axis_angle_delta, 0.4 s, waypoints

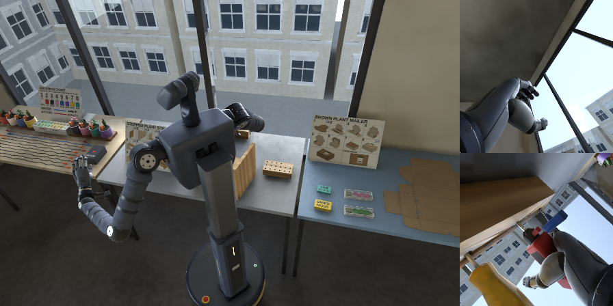R 650 -556 952, 58 -81 -10, 77 58 -28, 74, tips 15 2 124, 21 91 125, 4 91 125, -12 91 122, -27 90 109. L 465 436 1201, 92 -38 0, 0 0 -100, 52, tips 15 -13 124, 21 -80 125, 4 -81 125, -13 -81 121, -27 -83 109. Base. Camera -913 377 2225, 65 -36 -67, -55 -83 -8

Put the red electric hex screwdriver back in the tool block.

right position: -1.8 2.5 0.8; gripper: 7.4; thumb: 0.0 0.0 0.0; index: 0.0 0.0 0.0; middle: 0.0 -0.1 0.0; ring: 0.0 0.0 0.0; little: -0.1 0.3 -0.1
left position: 0.0 0.0 0.0; gripper: 5.2; thumb: 0.1 0.0 0.0; index: 0.0 0.0 0.0; middle: 0.0 -0.1 0.0; ring: 0.0 0.0 0.0
